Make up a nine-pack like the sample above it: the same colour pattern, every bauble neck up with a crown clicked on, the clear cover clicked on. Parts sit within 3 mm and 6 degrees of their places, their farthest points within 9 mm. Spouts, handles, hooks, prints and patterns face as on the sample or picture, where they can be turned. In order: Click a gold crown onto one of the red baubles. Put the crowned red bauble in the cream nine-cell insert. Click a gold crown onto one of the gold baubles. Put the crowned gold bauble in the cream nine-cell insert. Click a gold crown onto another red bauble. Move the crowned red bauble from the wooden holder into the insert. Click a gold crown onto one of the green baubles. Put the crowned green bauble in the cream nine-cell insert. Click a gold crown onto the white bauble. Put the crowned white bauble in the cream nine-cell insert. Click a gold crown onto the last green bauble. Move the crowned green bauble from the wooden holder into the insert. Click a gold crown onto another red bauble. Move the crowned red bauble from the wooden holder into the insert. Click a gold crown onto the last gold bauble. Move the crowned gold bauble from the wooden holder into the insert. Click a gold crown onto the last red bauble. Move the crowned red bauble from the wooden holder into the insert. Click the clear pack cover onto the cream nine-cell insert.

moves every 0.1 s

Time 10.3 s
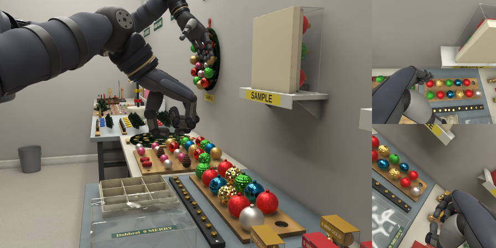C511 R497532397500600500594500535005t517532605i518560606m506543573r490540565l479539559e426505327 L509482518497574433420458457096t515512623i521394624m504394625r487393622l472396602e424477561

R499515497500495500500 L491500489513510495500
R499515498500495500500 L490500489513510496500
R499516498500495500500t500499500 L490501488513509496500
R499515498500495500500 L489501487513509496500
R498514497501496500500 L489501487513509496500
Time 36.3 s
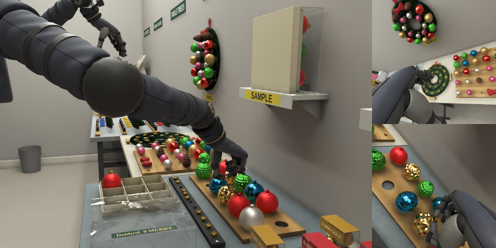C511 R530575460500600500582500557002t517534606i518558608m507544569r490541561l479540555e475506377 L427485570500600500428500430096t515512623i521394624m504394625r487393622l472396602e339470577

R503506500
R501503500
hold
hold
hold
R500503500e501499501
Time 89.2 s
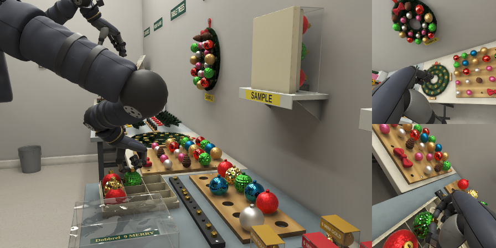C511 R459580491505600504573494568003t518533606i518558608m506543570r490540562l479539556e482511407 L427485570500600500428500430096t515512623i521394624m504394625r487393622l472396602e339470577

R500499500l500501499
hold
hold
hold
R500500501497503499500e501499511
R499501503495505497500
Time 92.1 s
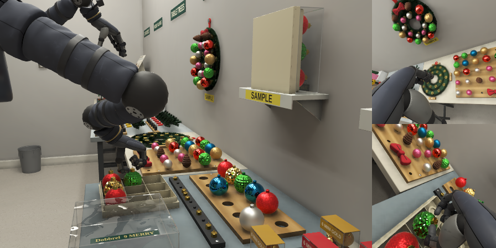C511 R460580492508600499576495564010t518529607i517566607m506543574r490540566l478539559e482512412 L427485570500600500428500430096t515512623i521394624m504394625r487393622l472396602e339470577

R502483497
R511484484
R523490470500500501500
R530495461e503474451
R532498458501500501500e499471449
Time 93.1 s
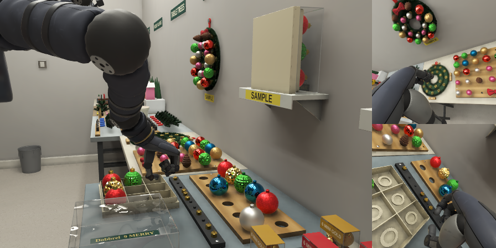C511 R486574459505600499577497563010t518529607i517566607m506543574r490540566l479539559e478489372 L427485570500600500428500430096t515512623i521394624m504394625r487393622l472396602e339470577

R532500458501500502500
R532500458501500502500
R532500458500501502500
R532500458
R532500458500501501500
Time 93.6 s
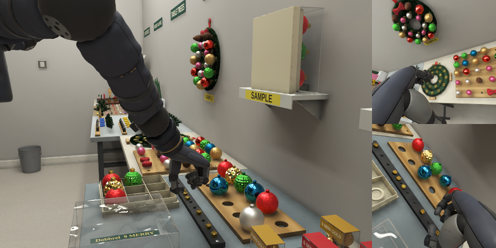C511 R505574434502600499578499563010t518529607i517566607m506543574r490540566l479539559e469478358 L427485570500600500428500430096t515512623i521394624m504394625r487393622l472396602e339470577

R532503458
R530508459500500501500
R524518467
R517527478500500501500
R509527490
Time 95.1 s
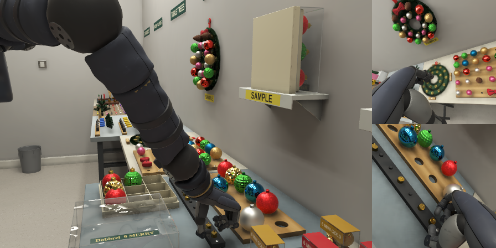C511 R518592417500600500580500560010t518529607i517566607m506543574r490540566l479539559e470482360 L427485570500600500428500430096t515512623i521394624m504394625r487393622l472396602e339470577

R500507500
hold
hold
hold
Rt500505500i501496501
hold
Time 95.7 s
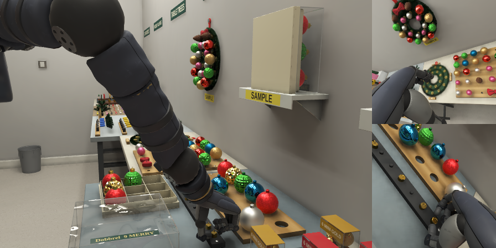C511 R518593417500600500580500560009t518530607i518565608m506543574r490540566l479539559e471483361 L427485570500600500428500430096t515512623i521394624m504394625r487393622l472396602e339470577

Ri500495500
Ri500495500
Ri500495500
Rt500497500i500499500
Rt500500499i500499499m500500499r500501498l500500499
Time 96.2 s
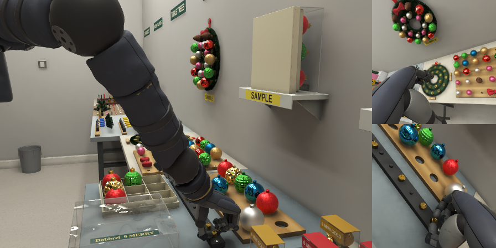C511 R518593417500600500580500560004t518532607i518559608m506543574r490540566l479539559e471483361 L427485570500600500428500430096t515512623i521394624m504394625r487393622l472396602e339470577

Rm500500497r500500497l500500497
R500496500t500503499i501497499r500500497
R500487500m500500497r500500497l500500498
R501475500m500500497l500501498
R502463501r500501498
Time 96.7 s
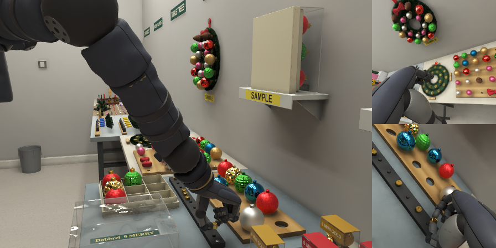C511 R519588417500600500580500560003t518533606i519558608m507543570r490540562l479540556e469479358 L427485570500600500428500430096t515512623i521394624m504394625r487393622l472396602e339470577

R513461504
R529470511
R540483516
R544494519
R538501515e518514521
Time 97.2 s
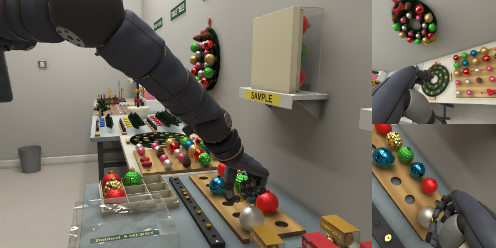C511 R536575424499600500580500560002t518533606i519558608m507543569r490541561l478540555e471480360 L427485570500600500428500430096t515512623i521394624m504394625r487393622l472396602e339470577

R525505510e514509518
R513504504
R504504500
hold
hold
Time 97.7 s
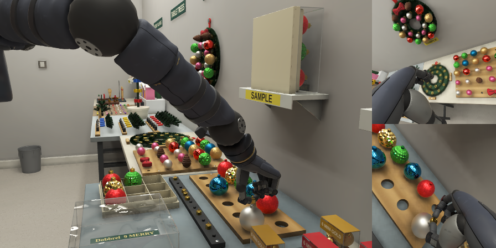C511 R541576426500600500580500560002t518533606i519558608m507543569r490541561l478540555e475483366 L427485570500600500428500430096t515512623i521394624m504394625r487393622l472396602e339470577

hold
hold
hold
R500503500
R500507501
R500508501
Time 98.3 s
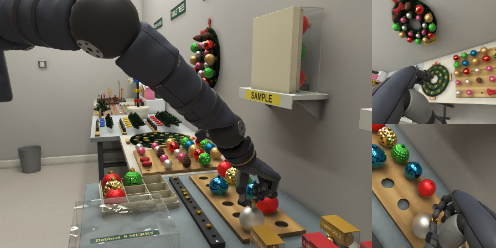C511 R541578426500600500580500560002t518533606i519558608m507543569r490541561l478540555e475483366 L427485570500600500428500430096t515512623i521394624m504394625r487393622l472396602e339470577

R500506500
hold
hold
hold
Rt500501500i500499500
Rt500500499i500499500
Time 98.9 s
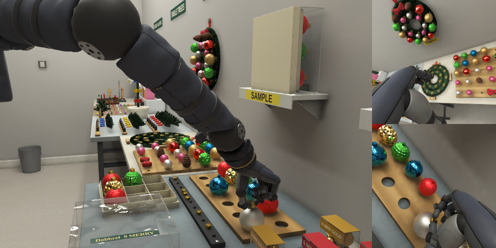C511 R541579426500600500580500560002t518533606i519558608m507543569r490541561l478540555e475484367 L427485570500600500428500430096t515512623i521394624m504394625r487393622l472396602e339470577

R500500500t500498500i500502500
Rt500497500i500503500
Rt500497501i500503500
Rt500499500i500503500m500500501r500500501l500500501
R500497500i499502500m500500503r500500502l500499502
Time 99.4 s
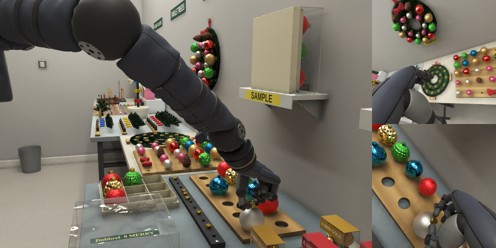C511 R541579426500600500580500560007t518530607i519562608m507543569r490541561l478540555e476484367 L427485570500600500428500430096t515512623i521394624m504394625r487393622l472396602e339470577

R500492501500499500500m500500504r500500503l500499503
R500489501m500500504
R500488500500498500500r500500502l500500502
R500491500r500500502
hold
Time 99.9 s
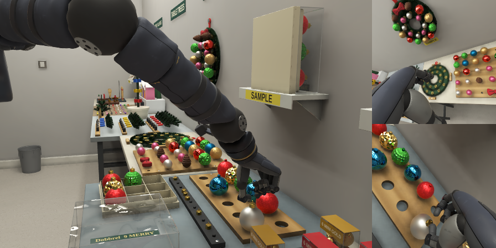C511 R541575426500600500579500562008t518530606i518563608m507543574r490541565l478540559e474482365 L427485570500600500428500430096t515512623i521394624m504394625r487393622l472396602e339470577

R500499501r500499501
Rl501499501
hold
Rt500505500i501494500
hold
Ri501494500
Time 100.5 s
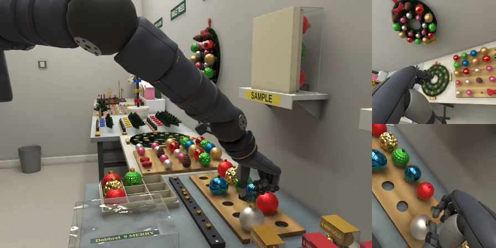C511 R541574426500600500579500562001t518534606i519558608m507543574r491540566l479539560e475482365 L427485570500600500428500430096t515512623i521394624m504394625r487393622l472396602e339470577

Rt500502500i501494500
Ri500494499
Rt500502500
Rt500503500
Rt500503500
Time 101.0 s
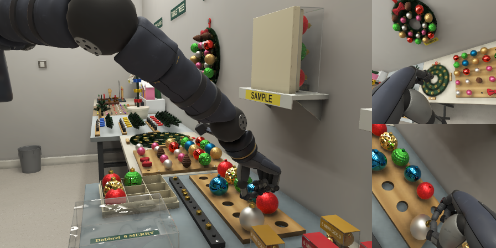C511 R541574426500600500579500562000t518538607i519552608m507543574r491540566l479539560e475482365 L427485570500600500428500430096t515512623i521394624m504394625r487393622l472396602e339470577

R500502500t500504500i500499500
R501506499t500505500
R502509499t500500499
R501511500t500502498i501497498m500500499r499501499l500501499
R500515499t501505497i502493496m500500498r500501498l500500498
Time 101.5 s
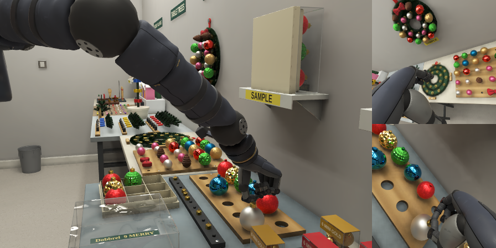C511 R542577426501600501579499562000t517541604i520552607m507543573r490540565l479539559e475483366 L426485570500600500428500430096t515512623i521394624m504394625r487393622l472396602e339470577

R499518499t501503500i501495498m500500497r500500497l500500497
R499518499m500500497r500500497l500500497
R499518499t500502502l500501498
hold
Ri500496499
hold
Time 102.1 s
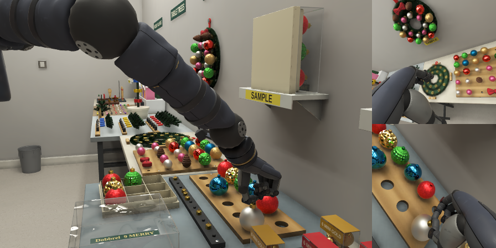C511 R542577427501600501579498562000t517541602i520551607m507543570r490540562l479540556e476484367 L426485570500600500428500430096t515512623i521394624m504394625r487393622l472396602e339470577

R499512498t501501503i500498500
R500504498t501495504i499504501m500500502r500500502l500500502
R500498498t501489504i499512501l501499503
R500494499t500488504i498514501m500500502r500501503
R499492499t500487505m500500502r500500502l500500502
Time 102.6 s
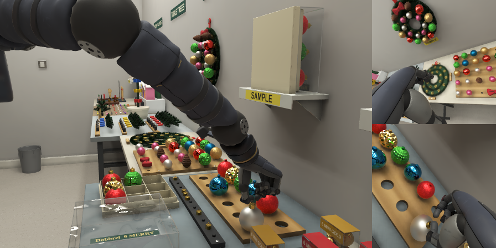C511 R542576426500600500578500562004t517533605i518562608m507543572r490541564l479539558e475483366 L427485570500600500428500430096t515512623i521394624m504394625r487393622l472396602e339470577

R499494499t500491502m499500503r500500502l500500501
Rt500497500
Rt500501499
hold
R500500500
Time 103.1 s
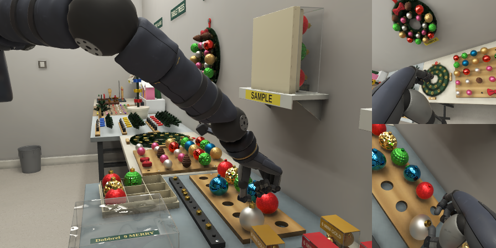C511 R542575426500600500578500562012t517527607i517566608m506543574r490541566l479539560e475482365 L427485570500600500428500430096t515512623i521394624m504394625r487393622l472396602e339470577

hold
hold
R498504500500495500500
R497510499500490500500
R498513499500492500500
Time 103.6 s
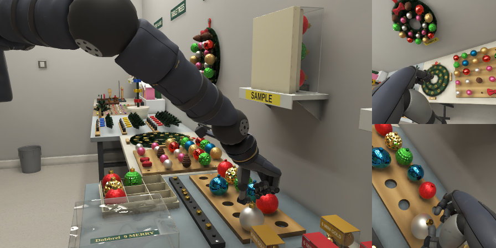C511 R541576426500600500574500567012t517527607i517566608m506543574r490541566l479539560e475483366 L427485570500600500428500430096t515512623i521394624m504394625r487393622l472396602e339470577

R499512500
R499507500
hold
R500500500
hold
Rt500504500i501496500
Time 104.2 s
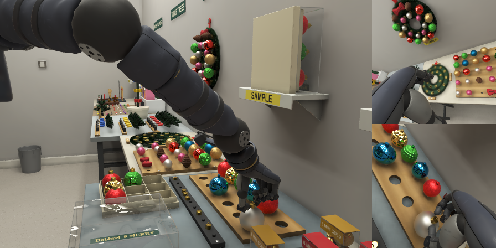C511 R541580426500600500572500569012t517527607i517566608m506543574r490541566l479539560e476484367 L427485570500600500428500430096t515512623i521394624m504394625r487393622l472396602e339470577

Rt500505500i501495500
Ri500495500
Ri500495500
Rt500502500i500495500
Ri501494500
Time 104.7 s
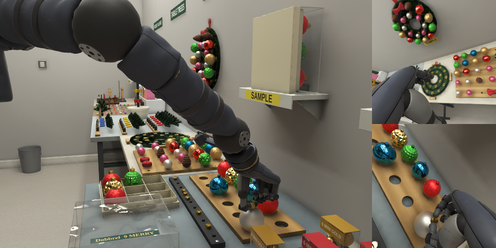C511 R541580426500600500572500569004t517532607i518560608m506543574r490541566l479539560e476484367 L427485570500600500428500430096t515512623i521394624m504394625r487393622l472396602e339470577

Ri500499500
Rt500501498i500498498m500501499r500500499l500500499
R500499500m501500497r500500497l500500498
R500492500t501502498i501496498l500500497
R498484501m500500497r500500497
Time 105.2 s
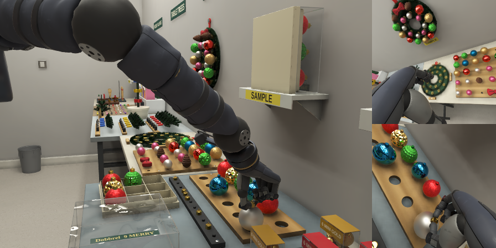C511 R541579426500600500572500569002t518533606i518558608m507543572r490541564l479539558e475484367 L427485570500600500428500430096t515512623i521394624m504394625r487393622l472396602e339470577

R488481508t500502500m500500497l501501498
R476482516500501500500r500501498
R465487524i500497499l500501499
R459493528500501499500
R456498530
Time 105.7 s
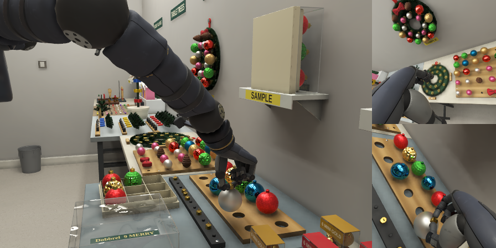C511 R527571435501600500573500569002t518533606i518558608m507543569r490541561l479540555e472480362 L427485570500600500428500430096t515512623i521394624m504394625r487393622l472396602e339470577

R456499530501501499500
R456500531
R456500531501501499500
R455500530e508508511
R455500530501501500500e510510516
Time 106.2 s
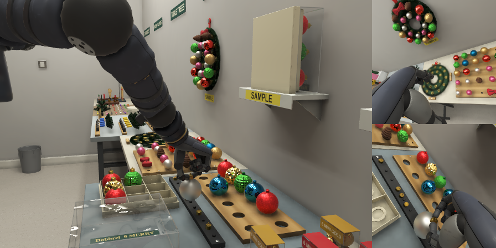C511 R503571451502600501574498568002t518533606i518558608m507543569r490541561l478540555e474483364 L427485570500600500428500430096t515512623i521394624m504394625r487393622l472396602e339470577

R456500531501501500500
R456501530501501500500
R456500530501501499500
R456500530
R457501529500501500500e512525535
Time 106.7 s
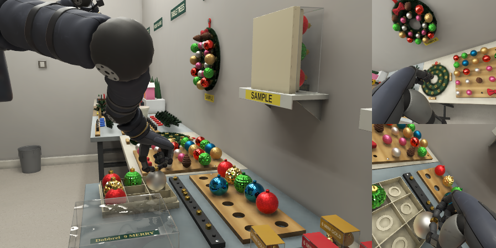C511 R479571467503600503575496566002t518533606i518558608m507543569r490541561l478540555e479493377 L427485570500600500428500430096t515512623i521394624m504394625r487393622l472396602e339470577

R461501527
R470501521
R480502513500500500500
R490502506
hold
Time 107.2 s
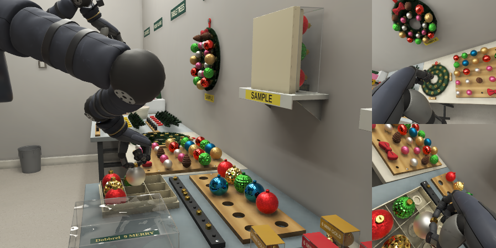C511 R465572476504600503576495565002t518533606i518558608m507543569r490541561l478540555e482502390 L427485570500600500428500430096t515512623i521394624m504394625r487393622l472396602e339470577

hold
R500501500
hold
hold
hold
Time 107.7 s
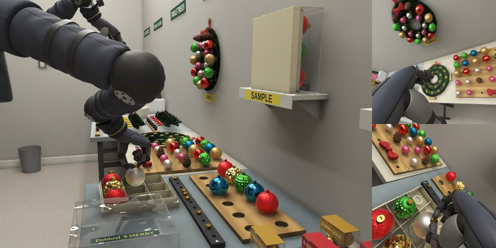C511 R465572476504600503575495565002t518533606i518558608m507543569r490541561l478540555e482503390 L427485570500600500428500430096t515512623i521394624m504394625r487393622l472396602e339470577

R500507500
R500515500499500500500
R500518500
R500515500
R500509499
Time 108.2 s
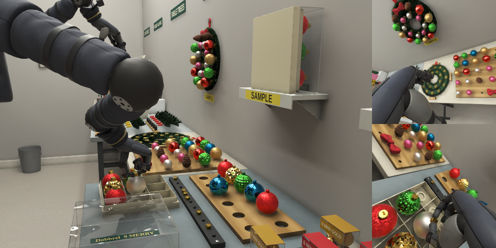C511 R465579476504600502575496566002t518533606i518558608m507543569r490541561l478540555e481506391 L427485570500600500428500430096t515512623i521394624m504394625r487393622l472396602e339470577

R500503500
hold
hold
R500501500
R500502500
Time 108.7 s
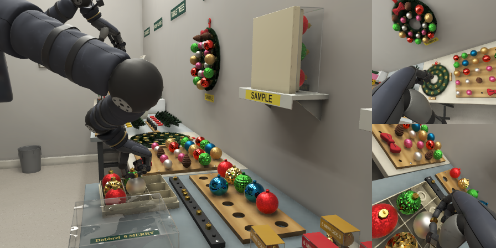C511 R465580476504600502575496566002t518533606i518558608m507543569r490541561l478540555e481506391 L427485570500600500428500430096t515512623i521394624m504394625r487393622l472396602e339470577

R500502500501501500500
R499502500
R500501500500500500500
hold
R500500500
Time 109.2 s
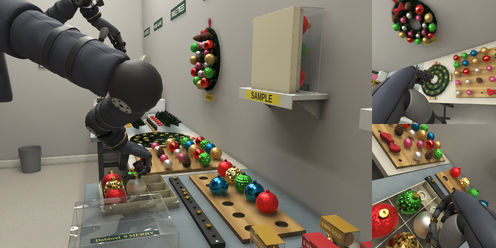C511 R465580476503600502576496565002t518533606i518558608m507543569r490541561l478540555e481507391 L427485570500600500428500430096t515512623i521394624m504394625r487393622l472396602e339470577

hold
Rt500501500
Ri500499500
Rt500499500i500501500
Rt500498500i500502500
Rt500496501i500503500
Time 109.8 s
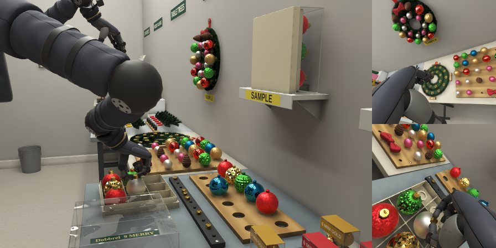C511 R464580476503600502576496565004t518532607i518559609m507543569r490541561l478540555e481507391 L427485570500600500428500430096t515512623i521394624m504394625r487393622l472396602e339470577

Rt500495500i499504499
Rt500497499i499505499m500500502r500500502l500500502
Rt500500499m500500504r500499503
Rt500501500
Rm500501503r500500502l500500502
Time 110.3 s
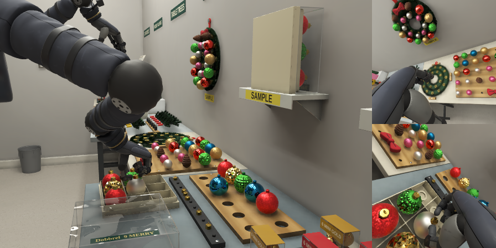C511 R465580476503600502576496565010t518529606i517565608m507543573r490540564l478540557e481507391 L427485570500600500428500430096t515512623i521394624m504394625r487393622l472396602e339470577

Rr500500502
hold
Rl501499501
R500498500
R500491500
R502484498e504489497
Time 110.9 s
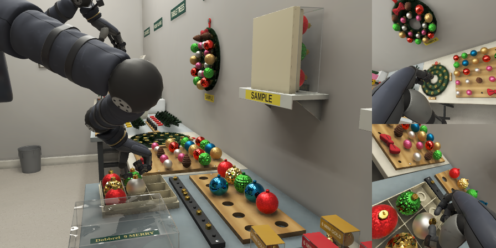C511 R465578476504600503576496565011t518529607i517565608m507544574r490540566l479539559e481506391 L427485570500600500428500430096t515512623i521394624m504394625r487393622l472396602e339470577

R514485489
R527490480
R536494474500501501500
R539497471499501501500
R541499470499501501500
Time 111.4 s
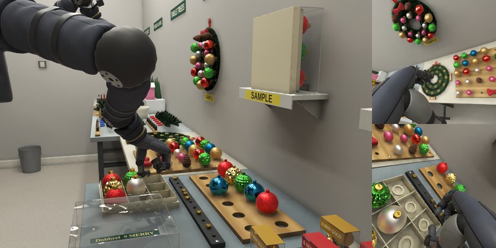C511 R481574464502600501576497564011t518529607i517565608m507544574r490540566l479539559e480494378 L427485570500600500428500430096t515512623i521394624m504394625r487393622l472396602e339470577

R541500470499501501500
R540500470499501501500
R540501470500501501500
R540504471500501501500
R538508472499501501500
